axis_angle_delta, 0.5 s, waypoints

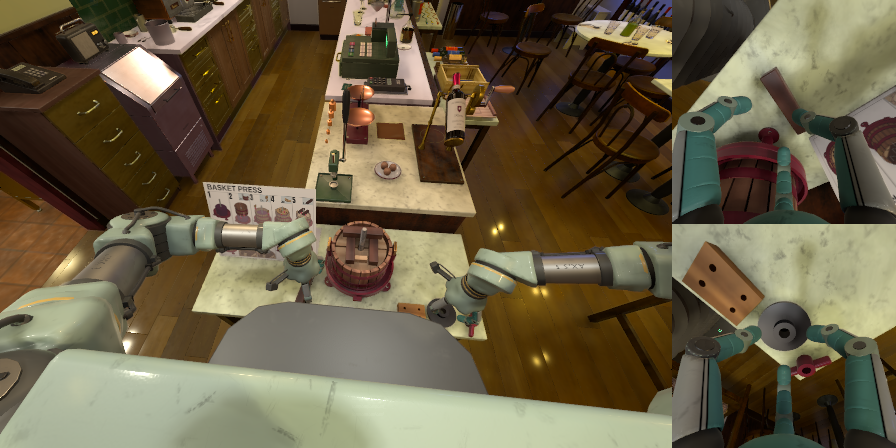R 328 -283 714, 0 0 -100, 31 -95 0, 59, tips 0 -37 146, 33 19 146, -32 19 146. L 364 121 719, 0 0 -100, 19 98 0, 62, tips 0 19 147, 43 -24 147, -43 -25 147. Base. Head 5 54. Camera 98 6 1389, 58 6 -81, 9 -100 0

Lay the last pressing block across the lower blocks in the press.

right position: 0.0 0.0 0.0; rotation: -0.99 0.13 -0.03 0.1; gripper: 5.9; thumb: 0.0 0.0 0.0; index: -0.1 0.0 0.0; middle: 0.0 0.0 0.0
left position: 0.2 -0.2 -3.9; gripper: 5.5; thumb: 0.0 1.6 0.0; index: -1.2 0.7 0.0; middle: 1.2 0.7 0.0
base: 0.0 0.0 0.0
